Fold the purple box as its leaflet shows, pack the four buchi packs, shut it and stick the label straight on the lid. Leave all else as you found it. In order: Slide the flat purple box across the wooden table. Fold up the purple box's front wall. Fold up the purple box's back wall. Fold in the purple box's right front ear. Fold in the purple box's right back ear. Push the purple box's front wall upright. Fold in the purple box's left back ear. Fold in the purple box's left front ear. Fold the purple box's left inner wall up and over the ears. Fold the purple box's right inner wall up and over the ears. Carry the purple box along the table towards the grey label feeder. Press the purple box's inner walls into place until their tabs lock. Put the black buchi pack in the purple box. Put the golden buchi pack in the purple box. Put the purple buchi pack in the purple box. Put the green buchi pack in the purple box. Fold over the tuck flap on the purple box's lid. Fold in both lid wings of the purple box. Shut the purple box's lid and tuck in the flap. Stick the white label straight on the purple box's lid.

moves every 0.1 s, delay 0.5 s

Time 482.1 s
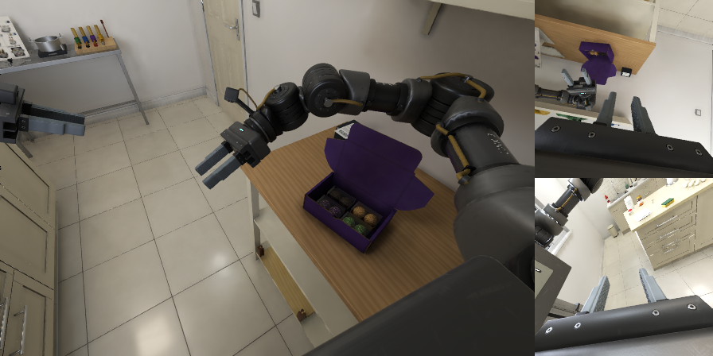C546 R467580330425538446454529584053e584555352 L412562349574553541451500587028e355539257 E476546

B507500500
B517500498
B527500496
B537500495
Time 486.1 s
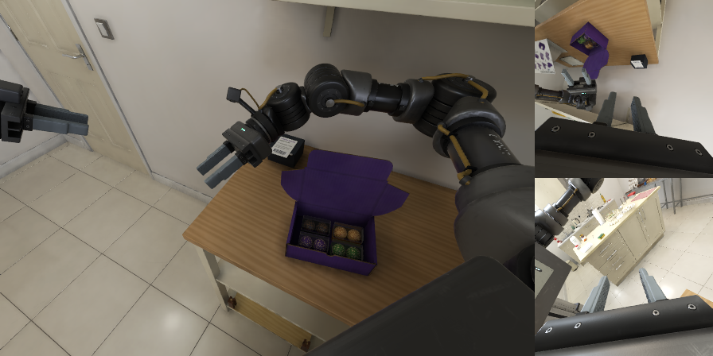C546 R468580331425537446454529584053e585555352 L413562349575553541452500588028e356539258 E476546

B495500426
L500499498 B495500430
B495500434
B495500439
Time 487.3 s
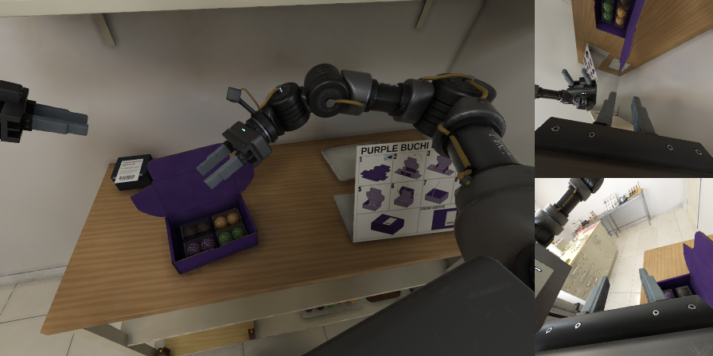C546 R468580331425537446454529584053e585555352 L413562349574553541452500588028e356539258 E476546

R499500500
hold
hold
hold
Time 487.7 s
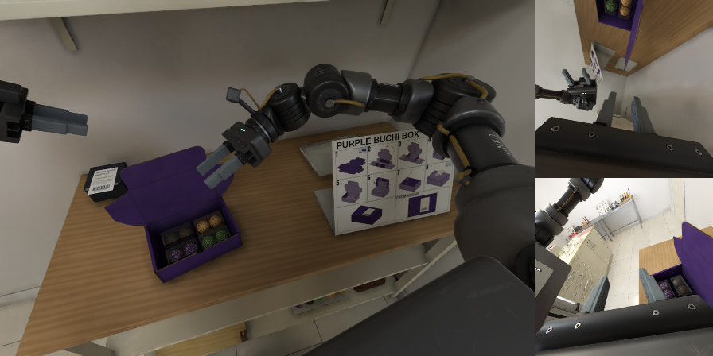C546 R468580330425537446454529584053e584555352 L413562349574553541452500588028e355540257 E476546

hold
R500501500
R500505500e500505500 L500505500e500505500
R500512500e500513500 L500513500e500513500
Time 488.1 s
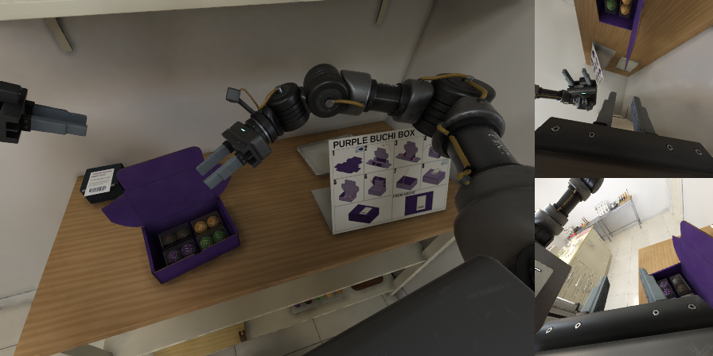C546 R468580330425538446454529584053e585555352 L412562349574553541452500588028e356540258 E476546

R500520500e500520500 L500521500e500521500
R500526500e500524500 L500526500e500525500
R500528500e500525500 L500528500e499526499
R500525500e500524500 L500524500e500524500
R500522500e500523500 L500522499e500522500
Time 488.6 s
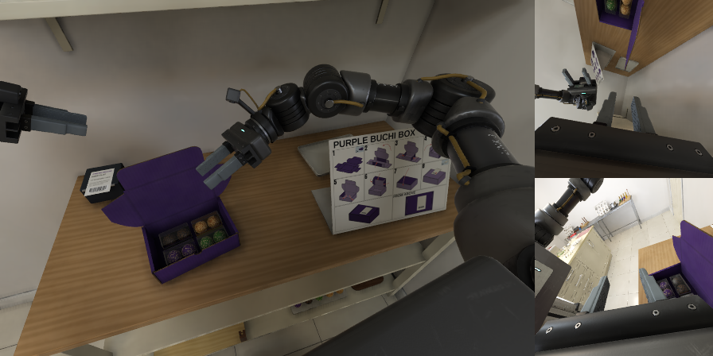C546 R468580331425538446454529584053e584556352 L412562349574553541452500588028e355541258 E476546

R500520499e500521500 L500520499e500521500
R500518499e500520500 L500519500e500520500
R500514500e500518500 L500514500e501517501
hold
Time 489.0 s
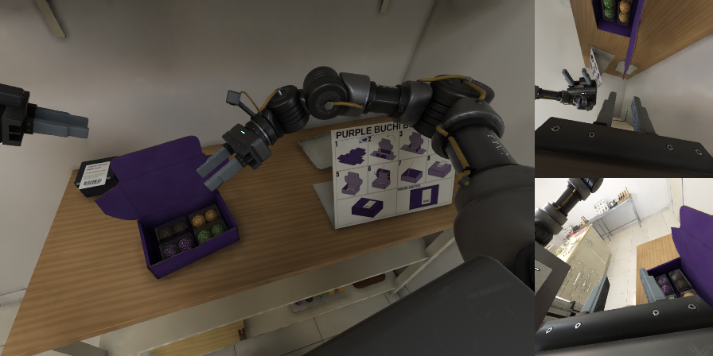C546 R468582330425537446454529584053e585555352 L412564349574553541452500588028e355540258 E476546

R501501500
hold
hold
L500501500
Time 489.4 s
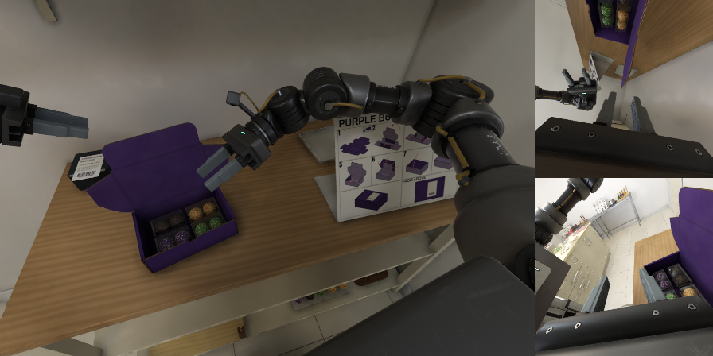C546 R468581330425537446454529584053e584556352 L412563349574553541452500588028e355541258 E476546

R500501504501500499475
R502504523508499493500 L501503501
R505506544515497487500 L502505500
R506506555518496484500 L502507500
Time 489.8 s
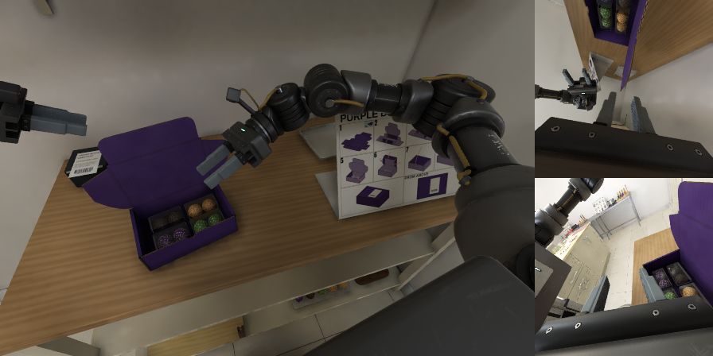C546 R468580331425537446454529584053e585555352 L412562349574553541452500588028e356540258 E476546

R506506557519496483500 L501507501
R505507556520497483500 L501507501
R505508555520497483500 L502506500
R504510555520496483500 L503506500
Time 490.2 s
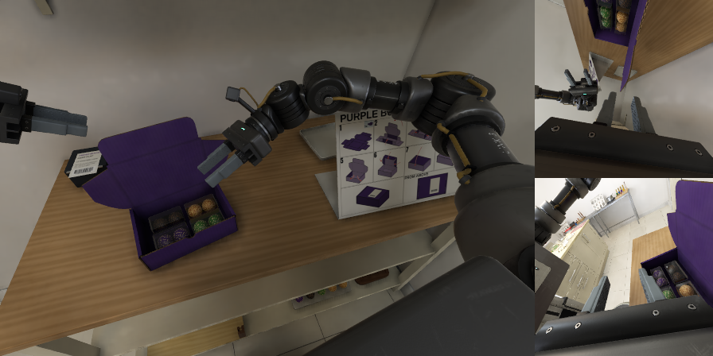C546 R469581337428546448455525586037e580548353 L413563349574553541452500588028e355541258 E476546

R501511553519496483500 L503507501
R498513539515498487500 L502509501
R496516523510499492500 L502511501
R495520508505499496500 L504511501
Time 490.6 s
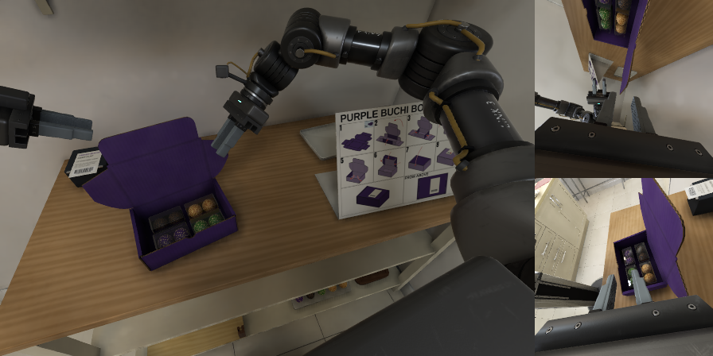C546 R471584360444573461455512588028e564528353 L413566350574553541452500588028e356542258 E476546

R494521500 L506511502
R493521496 L505511502
R493520496501501500500 L504512501
R494513497 L503512501
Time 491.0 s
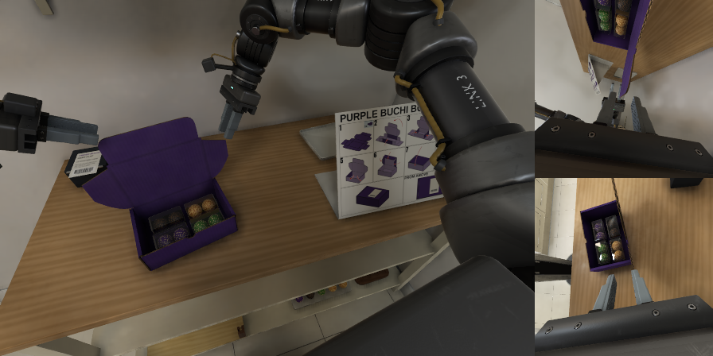C546 R472589379462590477452502588028e546520351 L415570350575553541452500588028e356545259 E476546

L503511501
hold
L502502500
hold
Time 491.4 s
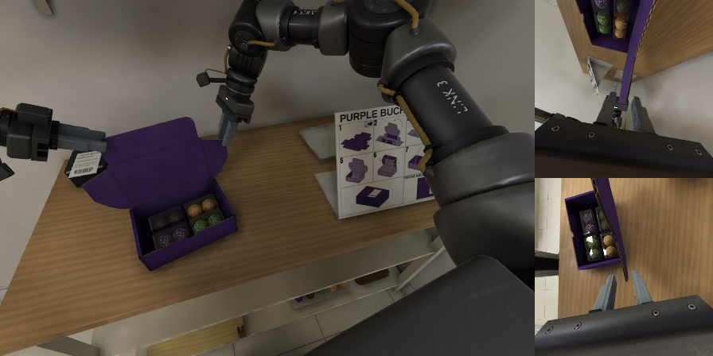C546 R469598379465591480452501587028e542525352 L416574351574553541452500588028e356548259 E476546

hold
hold
hold
L500499500
